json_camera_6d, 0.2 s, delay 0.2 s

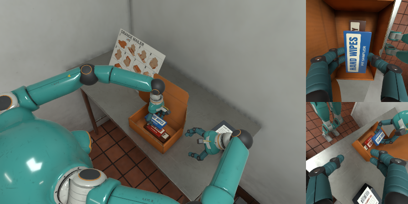R 160 179 880, -58 22 78, -4 -97 24, 64, tips 0 -41 145, 12 40 146, -12 40 147. L 13 91 1071, -2 67 75, -69 53 -49, 49, tips 0 32 145, 12 -34 146, -12 -34 146. Base. Camera 972, 2 -67 -74
{"right": {"position": [0.160, 0.179, 0.880], "rotation": [-0.813, -0.112, -0.572, -0.038, -0.969, 0.243], "gripper": 0.064, "thumb": [0.000, -0.041, 0.145], "index": [0.012, 0.040, 0.146], "middle": [-0.012, 0.040, 0.147]}, "left": {"position": [0.013, 0.091, 1.071], "rotation": [0.727, 0.520, -0.449, -0.687, 0.535, -0.492], "gripper": 0.049, "thumb": [0.000, 0.032, 0.145], "index": [0.012, -0.034, 0.146], "middle": [-0.012, -0.034, 0.146]}, "base": [0.000, 0.000, 0.000]}

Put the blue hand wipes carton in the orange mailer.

{"right": {"position": [0.160, 0.179, 0.880], "rotation": [-0.813, -0.112, -0.572, -0.038, -0.969, 0.243], "gripper": 0.064, "thumb": [0.000, -0.040, 0.146], "index": [0.012, 0.040, 0.146], "middle": [-0.012, 0.040, 0.147]}, "left": {"position": [0.016, 0.115, 1.105], "rotation": [0.735, 0.516, -0.439, -0.678, 0.546, -0.492], "gripper": 0.035, "thumb": [0.000, 0.008, 0.137], "index": [0.012, -0.013, 0.141], "middle": [-0.012, -0.012, 0.142]}, "base": [0.000, 0.000, 0.000]}
